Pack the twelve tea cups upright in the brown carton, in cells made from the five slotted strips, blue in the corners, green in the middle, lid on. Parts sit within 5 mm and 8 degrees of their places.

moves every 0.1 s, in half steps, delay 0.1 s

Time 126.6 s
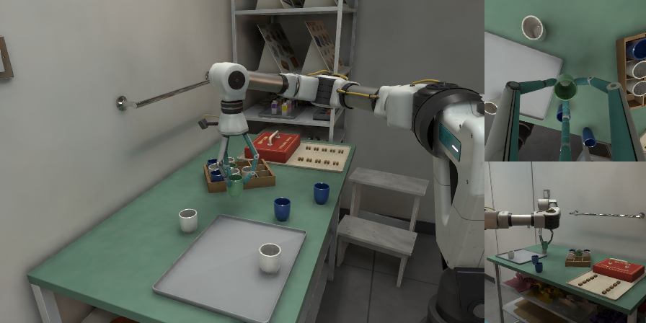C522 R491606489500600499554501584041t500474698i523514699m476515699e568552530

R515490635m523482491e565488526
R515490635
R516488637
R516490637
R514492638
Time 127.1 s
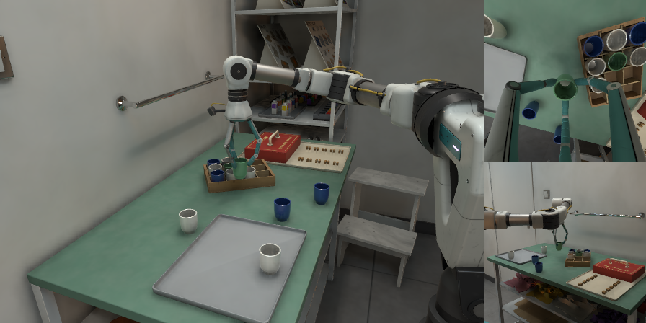C522 R494605519500600499555501584041t500474699i523514698m476515699e581549534

R515492635
R516494633
R514500625
R511508599
R509514566
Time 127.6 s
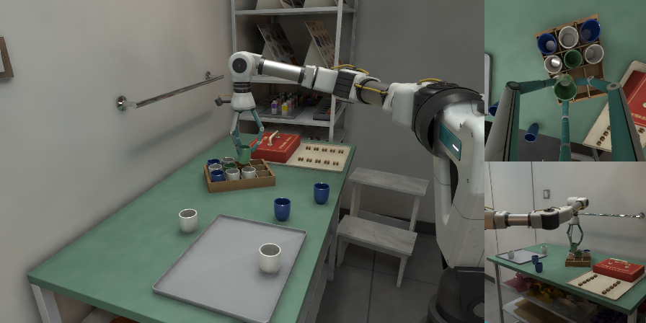C522 R497605547500600499555501584041t500474699i523514698m476515699e584549535

R506516531
R504514511
R502506499503500501500m525483490
R501500497
hold
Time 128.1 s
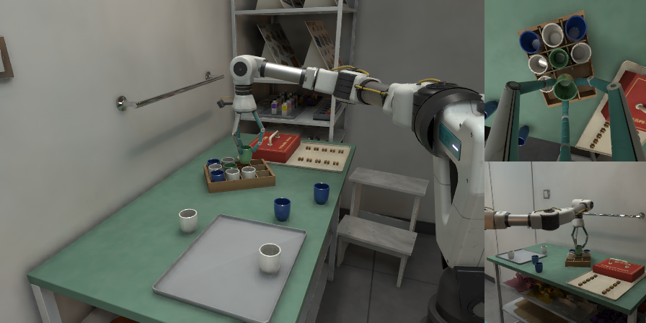C522 R498608552500600500555500584041t500474699i523514698m476515699e585550535

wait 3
R502496495
hold
Ri478485492m525482490
hold
hold
R501516497
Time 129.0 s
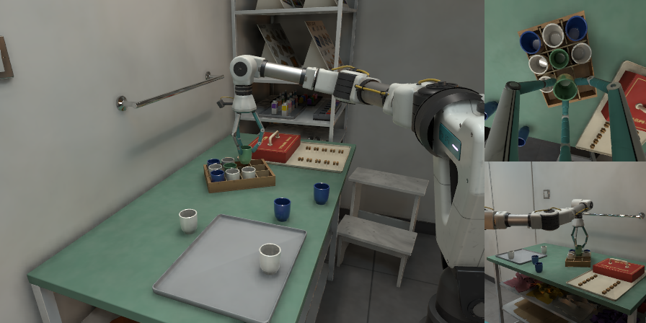C522 R498608551500600500555500584041t500474699i523514698m476514699e585550535

R500538496
R500556496
R501562497
R503556496
R504548498t500515496i483488494m519486493
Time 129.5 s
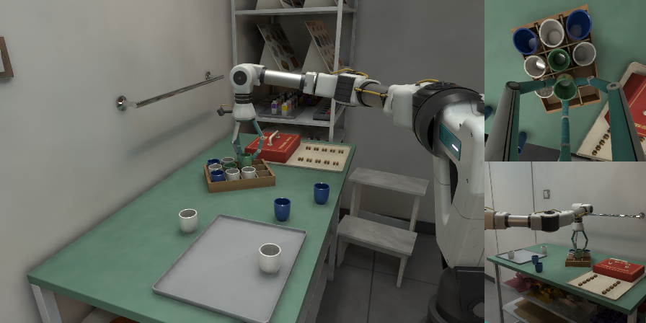C522 R497618551500600500555500584041t500474699i523514698m476514699e586553535

R501532497t500505499i494496498m507495498
R501520497t500499500i501500500m499500500
Rt500499500i501501500m499501500
Rt500499500i501501500m499501500
Rt500498500i502501500m498501500
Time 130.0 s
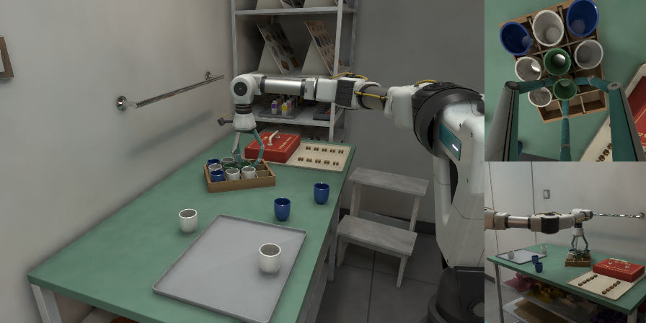C522 R497624551500600500555500584046t500471699i525515699m474516699e586555535

R504498498t500495500i504503500m496502500
Rt500495500i504502500m496502500
hold
Ri502501501
R501484497t500499501
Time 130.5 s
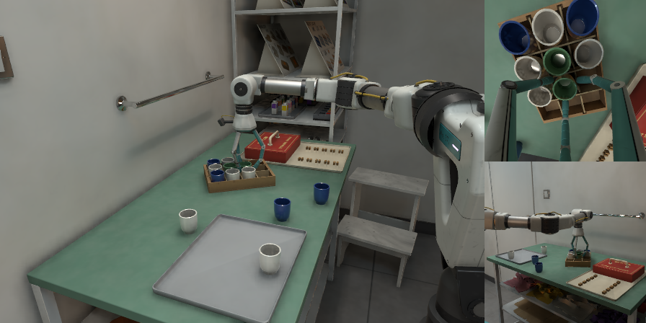C522 R498624551500600500555500584056t500466699i530517699m470518699e586555535

R500460496
R492440477
R478432444e472482495
R464442410e458484491
R452462387e449490487
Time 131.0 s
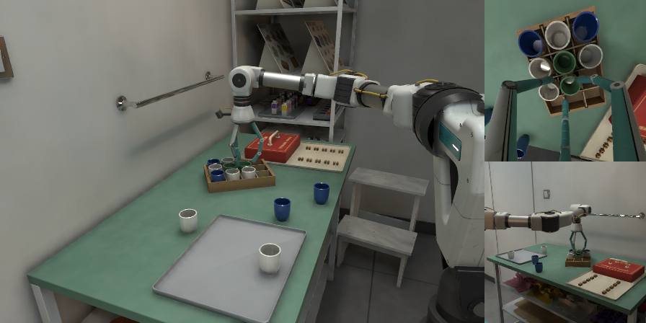C522 R494614544500600500555500584058t500465700i531518700m470518699e583552535

R449482378
R446492372
R448496371
R448496371
R448498371
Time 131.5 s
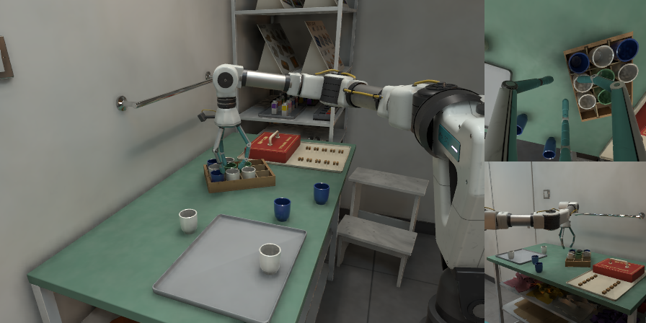C522 R482612517500600501555499584058t500465700i531518700m470518699e570552530

R446496372
R446496372
R446496372
R446498372
R446500372
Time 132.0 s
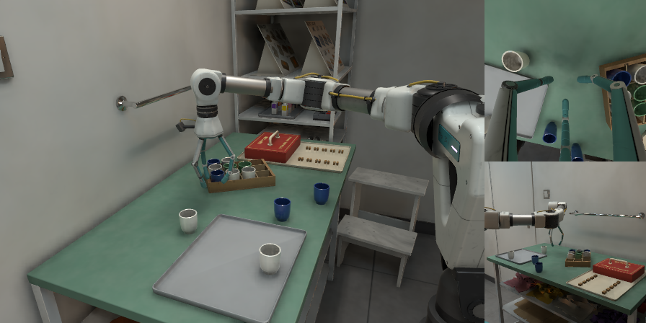C522 R470612490500600500555500584058t500465700i531518700m470518699e552553521

R448502376
R450506379498498501500
R459512397
R470518425
R485520456
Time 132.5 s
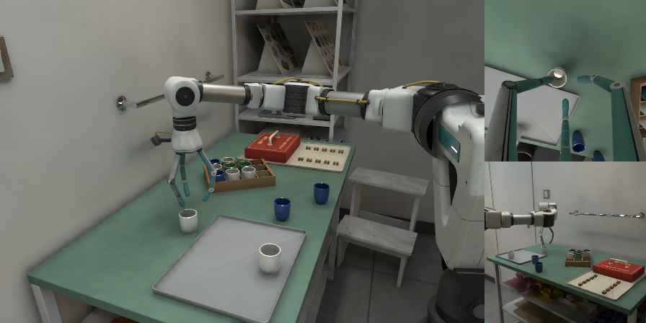C522 R459614467500600500554500584058t500465700i531518700m470518699e537554508

R493516479
R500510491
R501504497
hold
hold
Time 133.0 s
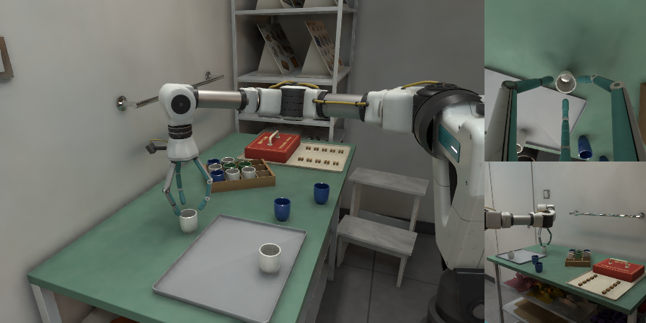C522 R458617464500600500554500584058t500465700i531518700m470518699e536555506

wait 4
R504498498
hold
hold
hold
R502514499
R502530499502502499500
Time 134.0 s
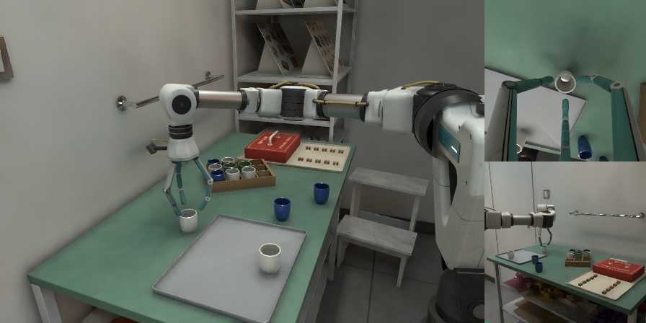C522 R458617464500600500554501584058t500465700i531518700m470518699e536556507

R502538499
R501532497t500503500i497498500m502498501
R501520497500500500500t500506500i496497500m503497501
R503510496i496497500m504497500
R501504497t500506500i495497500m505497500
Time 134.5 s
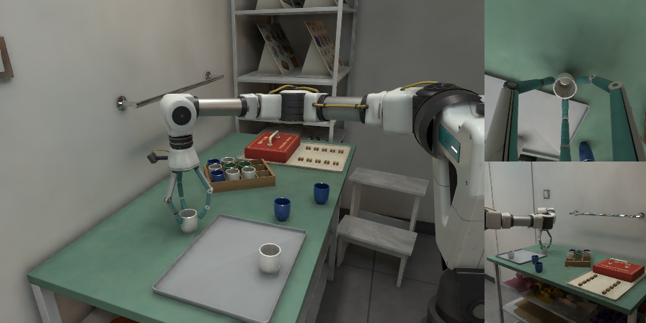C522 R458624465500600500555500584049t500470700i527515700m473515700e536558506

Rt500503499i497499499m504498499
Rt500511497i487493496m513493496
Rt500519494i476486492m524487492
Rt500522493i472484490m528484490
R504492498t500520494m527485490
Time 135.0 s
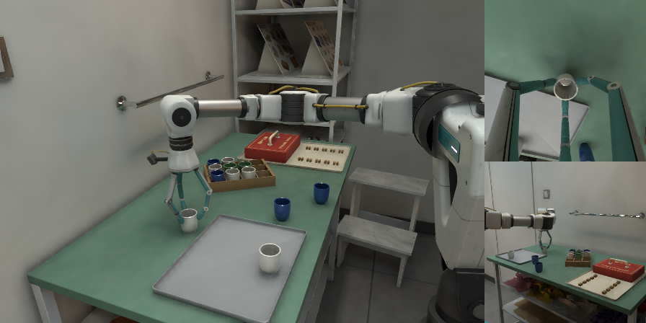C522 R458625465500600500555500584041t500474698i525514699m477514699e536559506

R504470500t500519495
R505440504t500518495i473484491m526485491
R512414526
R521402555
R534412586e543456545
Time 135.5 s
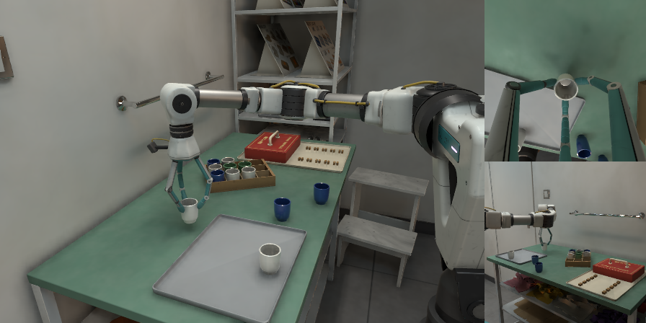C522 R460613469500600500554500584041t500474698i524514699m477514699e538553509

R541432608i474485491m525486491
R546456621
R546474625
R547484627
R548490629
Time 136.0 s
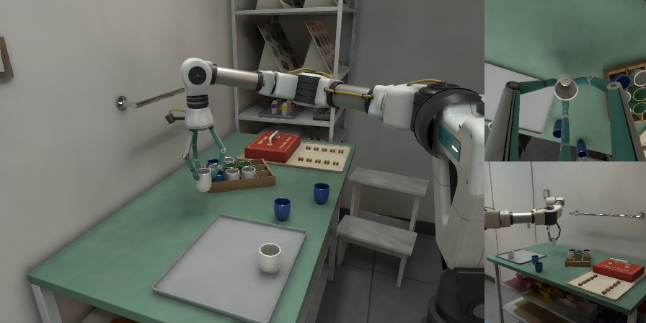C522 R469603494500600500554500584041t500474698i524514699m476514699e552548521

R550494628
R548496629
R548496629
R548496629
R550496628
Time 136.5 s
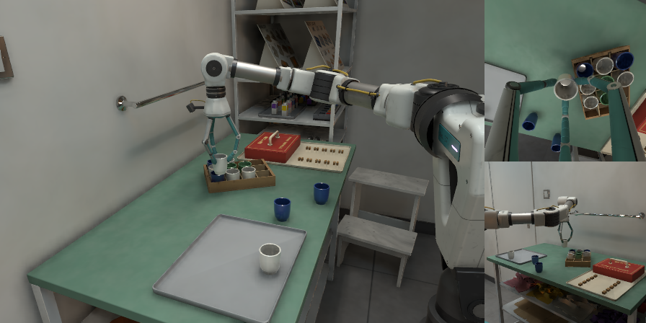C522 R479603523500600500555500584041t500475698i524514699m477514699e567548529

R550498628
R548498629
R548500629
R546502625t500517496m526486491
R546506616
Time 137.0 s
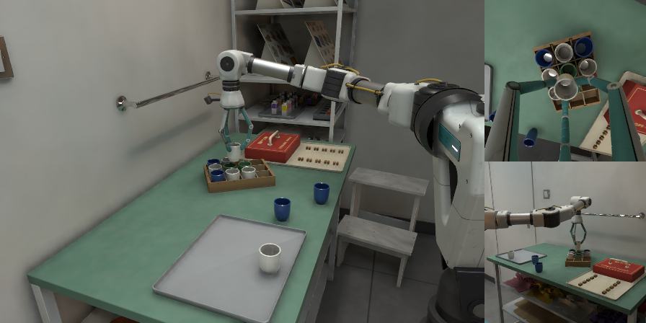C522 R490603551500600499554500584041t500474698i524514699m477514699e576547533

R537512592
R525518559
R514518529i475487491m525487491
R506514511t500516496
hold
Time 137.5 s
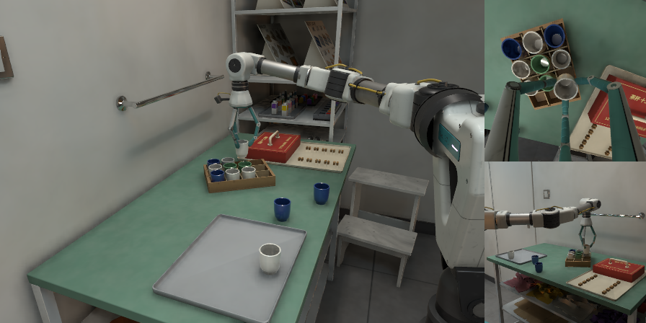C522 R495607565500600500555500584041t500474698i525514699m477514699e578548533

Rm524487492
hold
hold
R503518496
R503540496
R503558496
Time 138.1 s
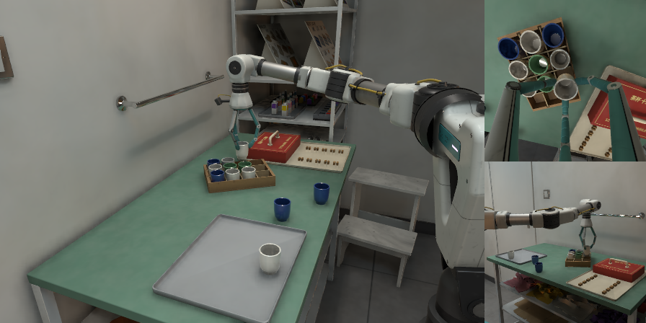C522 R495611565500600500554500584041t500474698i524514699m477514699e578549533

R503562496
R503556496
R503546496t500512497i481490494m519490494
R501532497t500504499i493497498m506497498
R501520497t500499500i501500500m499500500
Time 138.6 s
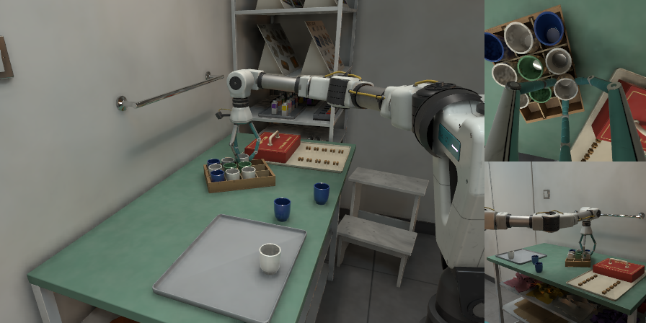C522 R495623565501600500555500584042t500474698i525515699m476514699e579554534

Rt500499500i501500500m499501500
Rt500498500i502501500m499501500
Rt500498500i502501500m499501500
Rt500495500i504503500m496503500
Rt500494500i503502500m496502500
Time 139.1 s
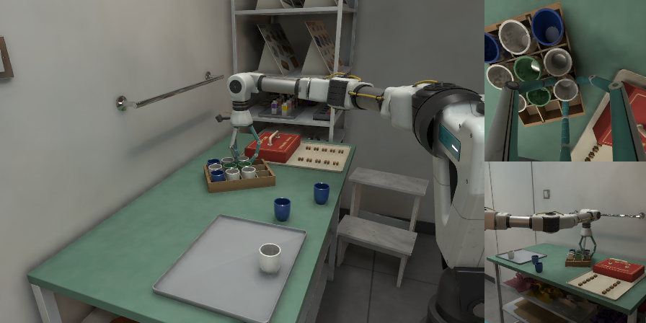C522 R495624565500600500555500584050t500470699i528516699m473516699e579554533

hold
Rt500498501
R503484496t500499501
R504462495
R509440479m499500500
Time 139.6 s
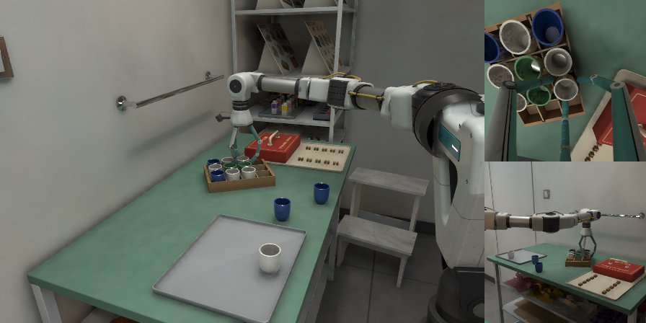C522 R495622565500600500555500584057t500465700i530517699m470517699e579554534

R520432448
R533442414e548484513
R541462391e558488514
R545480377
R546492372
